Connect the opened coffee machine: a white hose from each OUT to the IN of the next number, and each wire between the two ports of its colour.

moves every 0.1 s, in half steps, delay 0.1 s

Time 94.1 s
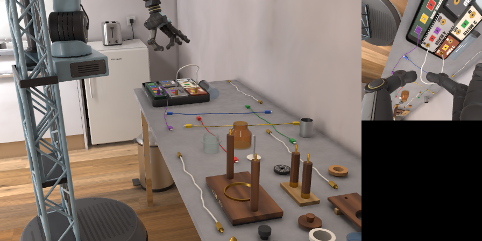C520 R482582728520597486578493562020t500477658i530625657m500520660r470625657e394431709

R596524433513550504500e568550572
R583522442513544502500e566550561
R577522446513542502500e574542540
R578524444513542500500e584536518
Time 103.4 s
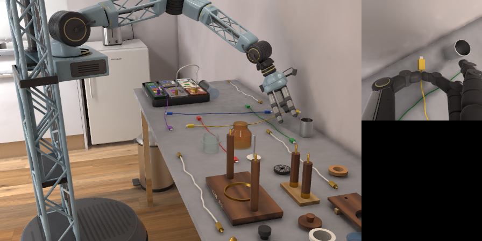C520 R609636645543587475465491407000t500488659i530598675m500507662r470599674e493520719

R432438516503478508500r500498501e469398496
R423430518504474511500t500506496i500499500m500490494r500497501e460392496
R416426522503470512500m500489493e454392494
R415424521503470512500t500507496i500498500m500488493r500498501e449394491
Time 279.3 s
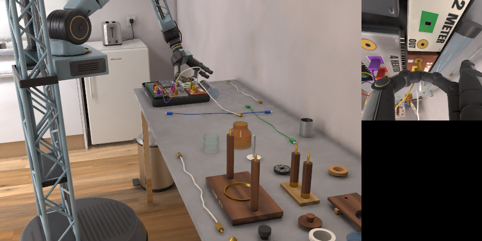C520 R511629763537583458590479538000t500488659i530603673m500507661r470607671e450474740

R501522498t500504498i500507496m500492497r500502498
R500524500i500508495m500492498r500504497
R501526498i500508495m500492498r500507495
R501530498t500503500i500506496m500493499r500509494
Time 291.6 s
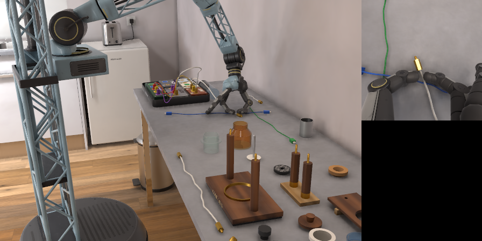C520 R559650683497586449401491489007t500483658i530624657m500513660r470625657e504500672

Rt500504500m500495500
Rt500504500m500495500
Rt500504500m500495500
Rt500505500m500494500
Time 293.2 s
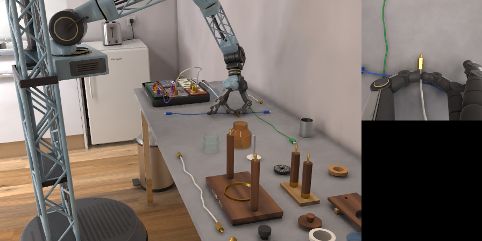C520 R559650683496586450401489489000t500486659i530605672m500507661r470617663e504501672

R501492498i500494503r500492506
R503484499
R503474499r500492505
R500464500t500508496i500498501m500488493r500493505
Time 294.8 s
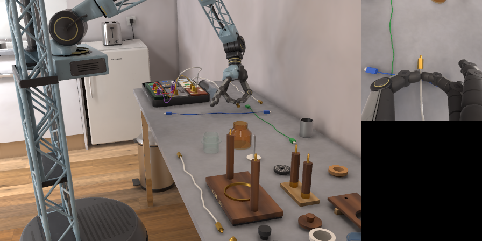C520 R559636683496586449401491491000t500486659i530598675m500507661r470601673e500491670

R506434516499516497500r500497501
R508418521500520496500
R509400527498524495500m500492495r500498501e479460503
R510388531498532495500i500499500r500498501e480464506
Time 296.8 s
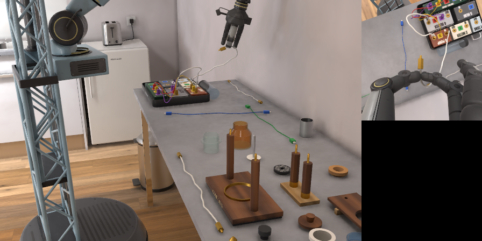C520 R553578717473596508524498597000t500487659i530594676m500507661r470595676e480460667

R448496586501570485500
R444498593501570485500
R445500591498568486500
R448500586495562487500
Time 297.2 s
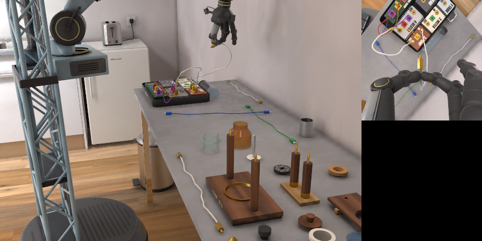C520 R543577735490598517567494574000t500487659i530594676m500507661r470595676e467448674

R453502580494554488500
R457504571494548488500
R458516564491542487500e460490556
R453530562486534487500e471500557
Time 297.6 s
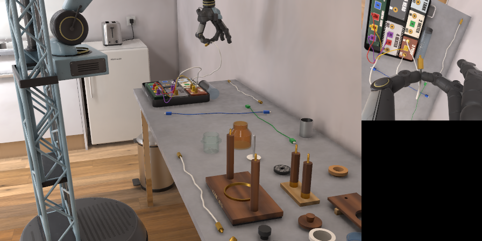C520 R534578751505599514589490543000t500487659i530594676m500507661r470595676e454442687

R450546563481526484500e480512566
R447562561475516483500e489526579
R444574557469510481500e496538587
R444582553466510479500e504552595
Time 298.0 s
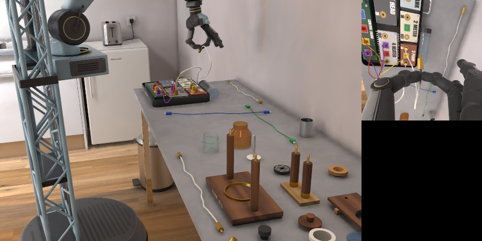C520 R524588763516599498594485530000t500487659i530594676m500507661r470595676e450444700

R445584551463510480500m500486491e510566600
R449584542461512479500e514580604
R455582529458514478500e506592612
R460578519458516478500e492600618
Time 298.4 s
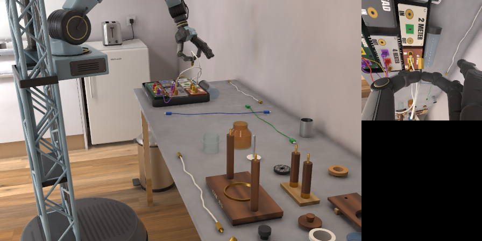C520 R513605772529591471594479527000t500487659i530594676m500507661r470595676e452457720

R465572512458516480500e482602616
R472562507464514483500e475596603
R481546502471512486500e471582584
R486530502478508490500
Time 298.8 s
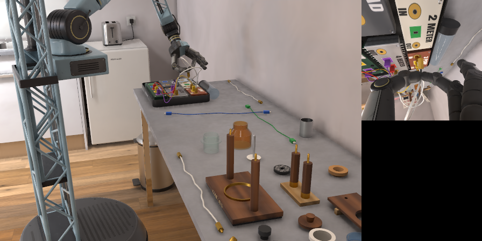C520 R507619774535576445594474523000t500487659i530594676m500507661r470595676e449476742

R491518500487504494500
R496512500493502497500t500508495m500487492
Rt500505497i500499500m500491495r500499500
Rt500504497i500501500m500492495
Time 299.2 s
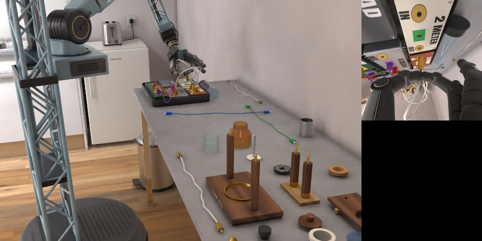C520 R505622774536569437593472522000t500487659i530594676m500507661r470595676e446485751

Rr500502499
Ri500503499
Rr500503499
hold
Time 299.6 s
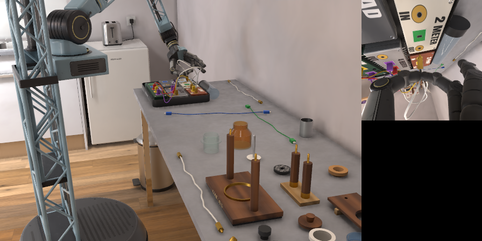C520 R505622774536569437593472522000t500486659i530596676m500507661r470596676e446486751

R501504498
R503518499499500502500
R505528498
R506526496
R505516494
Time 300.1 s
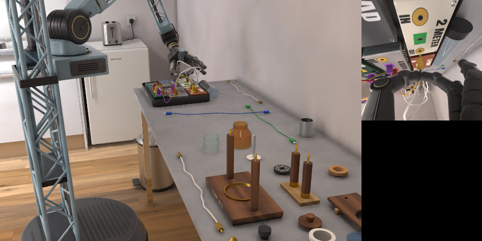C520 R506625774535569437594473522000t500486659i530597675m500507661r470597675e447488752

R504510491
R504508491
R503506495
hold
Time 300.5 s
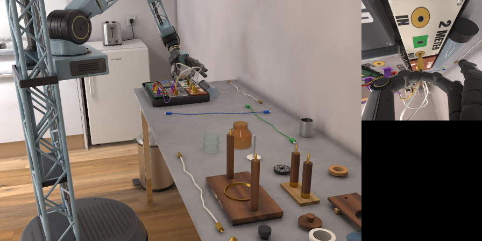C520 R507628772535569437594473522000t500486659i530597675m500507661r470597675e447490752

R500502500
hold
R501502503
R500500504502500501500
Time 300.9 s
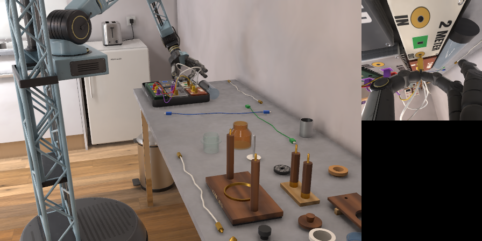C520 R507629772535569437594473522000t500486659i530597675m500507661r470597675e448490752

R501498507505500504500
R505498509505498504500
R506498510505498504500
R504500511505498504500
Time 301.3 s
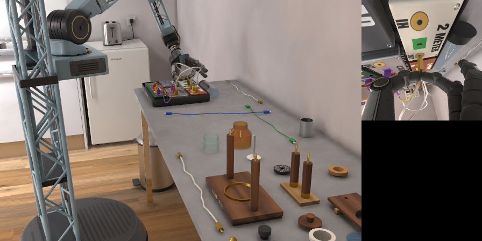C520 R507628774534571439594474522000t500486659i530597675m500507661r470597675e448490752

R504500511505498504500t500506497m500491495
R505500509505500503500i500499500r500499501
R501502507504500502500t500507496m500489493r500498501
Rt500508496i500499501m500488493
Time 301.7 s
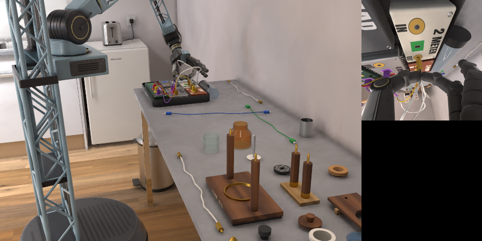C520 R508628776533574441594476522000t500486658i530597675m500507661r470597675e450489750

Rt500508495i500499501m500487492
Rt500509495m500486492r500499500
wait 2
Rt500507496i500499500m500489493
R500506500t500506497m500490495
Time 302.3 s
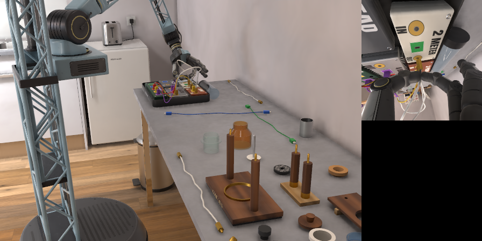C520 R508628776533574442594476522000t500487658i530595676m500507661r470595676e450489750

R501510498t500505497m500492495
R501514498t500505498m500492496
R501516498t500504498i500503499m500493496r500502499
R498518499i500505498m500493497r500504498
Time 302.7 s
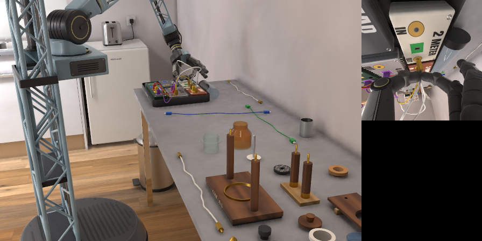C520 R508629776533574442594476522000t500487658i530594676m500508661r470595676e450489750

R499518497i500507497r500506497
R499520497t500503499i500507496m500493498r500507497
R500522496i500506496r500507497
R500524496i500505497m500493498r500506497
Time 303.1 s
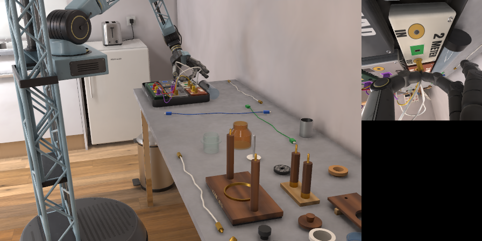C520 R508630776533574442594476522000t500487657i530602673m500508660r470602673e450490751

R498528495i500505497r500504497
R499530493i500504498m500493499r500504498
R502534492i500503498r500503498
R502536492i500502499r500502499
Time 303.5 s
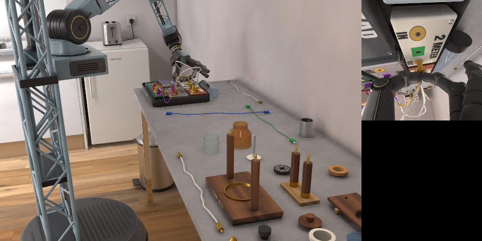C520 R508631776533575442594476522000t500488656i530607670m500509659r470608670e450491751

R502502501500500500500i500502499m500493500r500501499
hold
Rr500501499
hold
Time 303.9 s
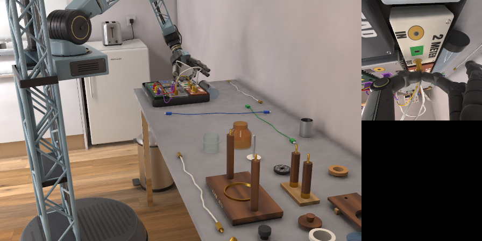C520 R508630777533575443594476522000t500487658i530610668m500508660r470609669e450490751

hold
Rr500501500
hold
R500504500
R501500498
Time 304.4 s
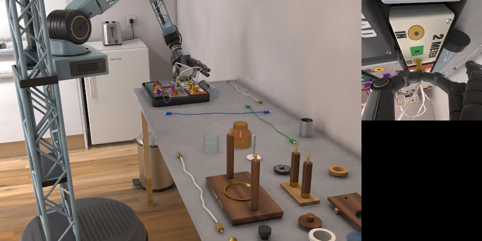C520 R508630777533575442594475522000t500487658i530610668m500508660r470610668e450490751

R499498497i500501500
R499498497
hold
Ri500501499
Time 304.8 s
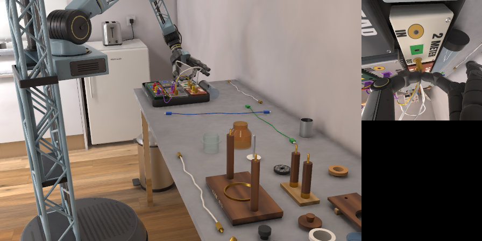C520 R508629777533575442594476522000t500487658i530611668m500508661r470610668e450489751

Ri500502498
hold
Ri500499500
hold
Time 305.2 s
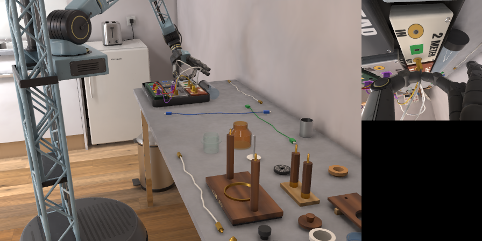C520 R508629777533575442594476522000t500487658i530612667m500508661r470610668e450489751

R499508497
R500514496
R500518496
R500520496
R498524495
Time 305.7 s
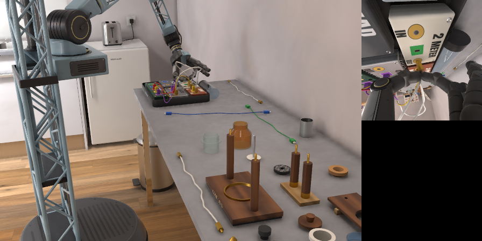C520 R508630776533575442594475522000t500487658i530610668m500508660r470610668e450490751

R498528495
R499534493
R500536491
R503534490
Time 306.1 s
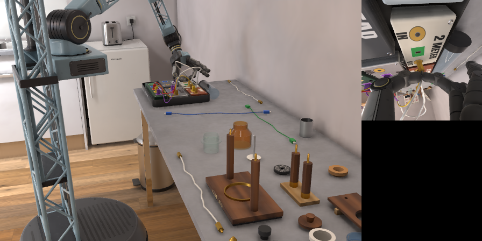C520 R508631777533575443594475522000t500488656i530610668m500510658r470610668e450491751

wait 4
R503532490
R503530488
R504528487
R505526485
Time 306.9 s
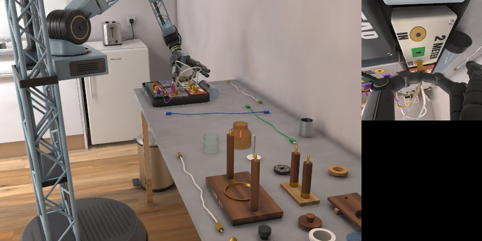C520 R508631776533576443594475522000t500488655i530610668m500510657r470610668e450490751

hold
R503526488
hold
hold
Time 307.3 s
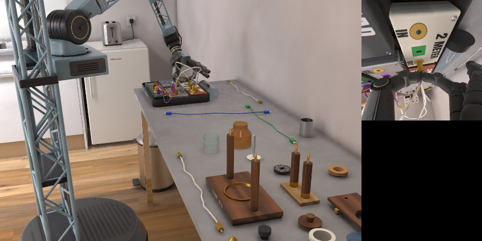C520 R508632775533575443594476522000t500487656i530610668m500509658r470610668e450490751

hold
hold
R502508496
R501496498
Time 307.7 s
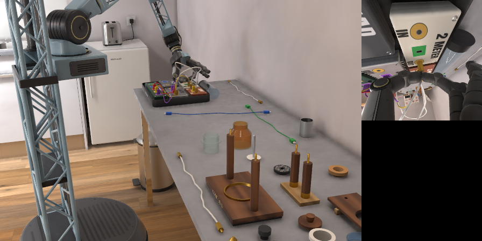C520 R508632775533575443594476522000t500487656i530610668m500509659r470610668e450490751

R501494498
R501494498
hold
hold
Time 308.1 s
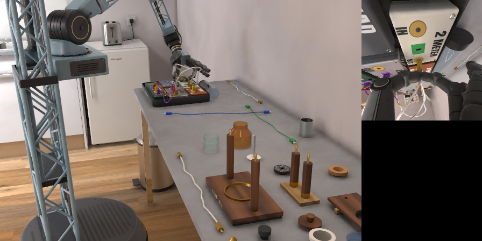C520 R508630775533575442594476522000t500486659i530610668m500508661r470610668e449489751

hold
hold
hold
hold
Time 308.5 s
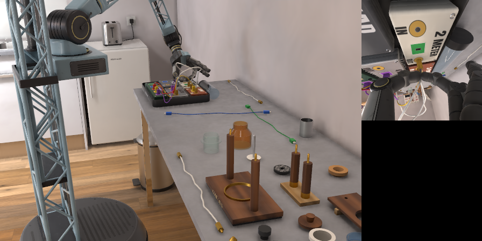C520 R508630775533575442594476522000t500486659i530610668m500507661r470610668e449489751

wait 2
Rt500502499i500502499m500496498r500501499
Rt500498499i500507495m500503499r500507495
Rt500493499i500511492m500510499r500512490
Rt500491499i500511491m500513499r500513490
Rt500492500i500508493m500511500
hold
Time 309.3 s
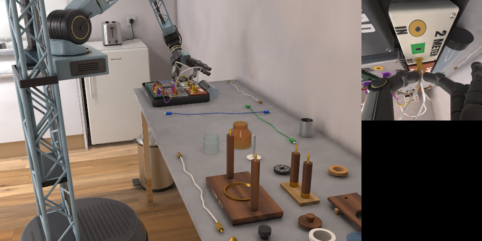C520 R508630775533575442594476522010t500481658i530620661m500515660r470621660e449489751

Rt500498500
hold
R496494509i500501500
R491482529e499500502
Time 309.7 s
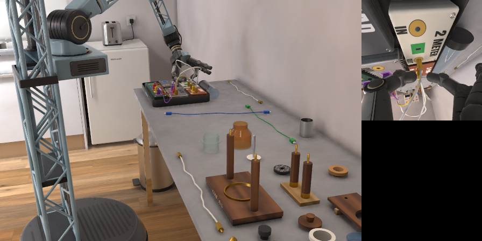C520 R508630775533575442594476522021t500477657i530624657m500521660r470625657e449489751

R482458547504498502500
R472434553507498503500
R458410546514496507500m500499500e487430463
R451396534520496509500e489406439
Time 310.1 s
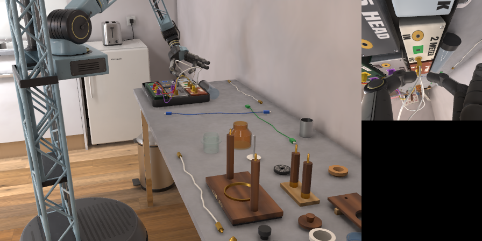C520 R505623783533577445594476523021t500477658i530625657m500521660r470625657e447485750

R452392512523494511500e485392424
R456404486523494511500e481390415
R459418465523496511500e480394408
R466428446522496510500e480400402
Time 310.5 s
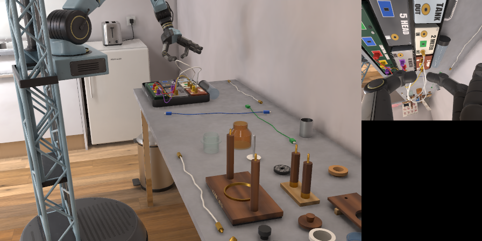C520 R495602787530586458595479524020t500477658i530625657m500520660r470625657e444465736

R471434431523496509500e478406394
R473440418523496509500
R475444408522498510500
R478448403522498510500
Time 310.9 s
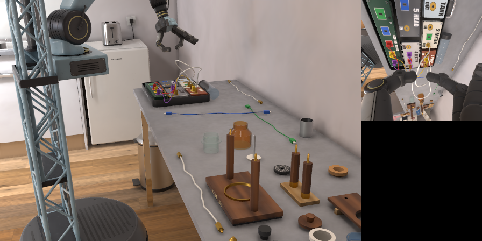C520 R488589775526593474595480524020t500477658i530625657m500520660r470625657e438445715

R484454395522498510500
R493464384522500510500
R505476374520502509500e440450407
R516492373518504509500e448464428
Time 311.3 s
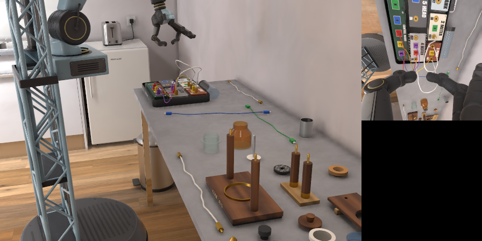C520 R484579754521597489596482523020t500477658i530625657m500520660r470625657e429430690

R523504378514504507500e467476440
R528510376513504506500e478484449
R532512373512504508500e479488461
R528510376513506506500e484492468
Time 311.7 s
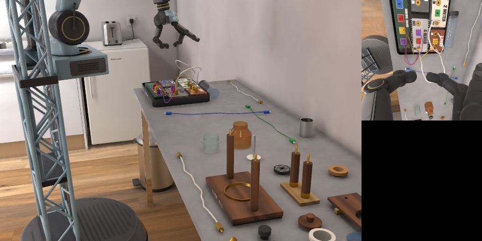C520 R488579728515599501597485518020t500477658i530625657m500520660r470625657e420424677

R528510381511504505500e493494472
R527512384511504505500e500496478
R524512394512504503500e506500483
R517512404510504503500e510500483
